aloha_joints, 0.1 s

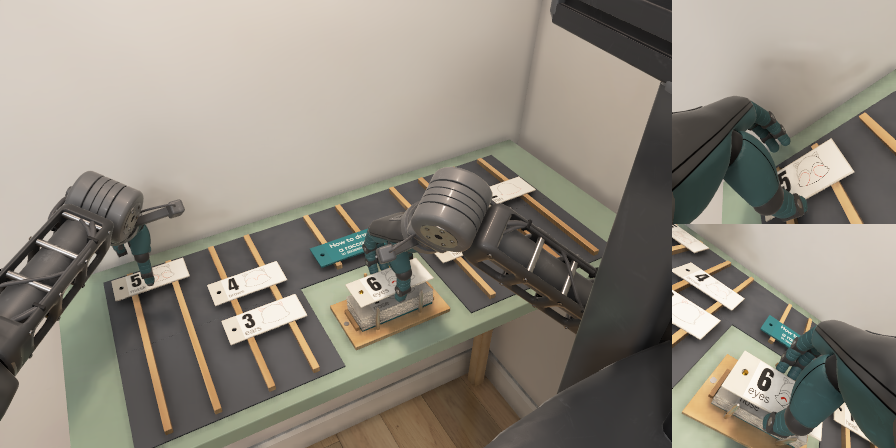R joints 32 13 -42 113 10 -97 41, 513 -25 888, 1 3 -100, 99 12 1, 48, tips 15 15 125, 24 78 126, 6 78 126, -10 41 64. L joints 68 46 -71 77 50 -59 43, 704 320 872, 2 0 -100, -99 -12 -2, 61, tips 15 -9 124, 24 -84 126, 6 -85 125, -10 -40 66. Torso joints 365. Base. Camera -22 193 1469, 75 -20 -63, -31 -95 -6
[1.194, 0.810, -1.247, 1.348, 0.875, -1.028, 0.746, 0.64, 0.015, -0.009, 0.124, 0.024, -0.084, 0.126, 0.006, -0.085, 0.125, -0.010, -0.040, 0.066, 0.566, 0.226, -0.736, 1.978, 0.178, -1.696, 0.711, 0.50, 0.015, 0.015, 0.125, 0.024, 0.078, 0.126, 0.006, 0.078, 0.126, -0.010, 0.041, 0.064, 0.365, 0.000, 0.000, 0.000]

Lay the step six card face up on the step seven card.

[1.188, 0.809, -1.249, 1.344, 0.871, -1.021, 0.749, 0.64, 0.015, -0.008, 0.124, 0.024, -0.084, 0.126, 0.006, -0.085, 0.125, -0.010, -0.040, 0.066, 0.564, 0.227, -0.737, 1.977, 0.173, -1.695, 0.716, 0.46, 0.015, 0.018, 0.125, 0.024, 0.076, 0.125, 0.006, 0.076, 0.126, -0.010, 0.041, 0.064, 0.365, 0.000, 0.000, 0.000]
